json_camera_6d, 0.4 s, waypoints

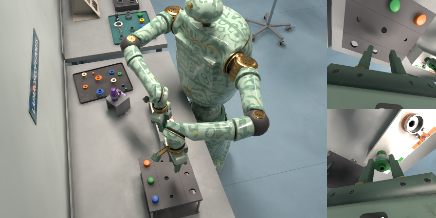R -1 80 1406, 9 67 73, 44 -69 58, 35. L 42 213 1160, 1 65 76, -39 -70 60, 40. Base. Camera 1254, 0 -65 -76
{"right": {"position": [-0.001, 0.080, 1.406], "rotation": [-0.893, -0.268, 0.361, 0.439, -0.690, 0.576], "gripper": 0.035}, "left": {"position": [0.042, 0.213, 1.160], "rotation": [-0.920, 0.303, -0.250, -0.393, -0.699, 0.597], "gripper": 0.040}, "base": [0.000, 0.000, 0.000]}

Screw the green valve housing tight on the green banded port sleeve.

{"right": {"position": [-0.001, 0.082, 1.407], "rotation": [-0.893, -0.268, 0.361, 0.440, -0.690, 0.575], "gripper": 0.026}, "left": {"position": [0.042, 0.213, 1.160], "rotation": [-0.920, 0.303, -0.250, -0.393, -0.699, 0.597], "gripper": 0.040}, "base": [0.000, 0.000, 0.000]}
